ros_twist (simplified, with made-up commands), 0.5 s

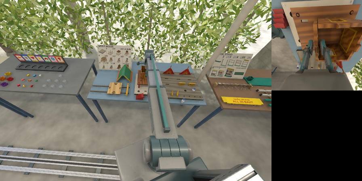R 743 -240 158, 0 0 -100, 92 -40 -1, 22. Base. Camera 25 144 909, 58 -21 -79, -34 -94 0

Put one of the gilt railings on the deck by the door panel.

twist: {linear: {x: -0.002, y: -0.007, z: 0.062}, angular: {x: 0.00, y: 0.00, z: 0.00}}
gripper: {position: 0.026}
cmd_vel: {linear: {x: 0.000, y: 0.000}, angular: {z: 0.000}}
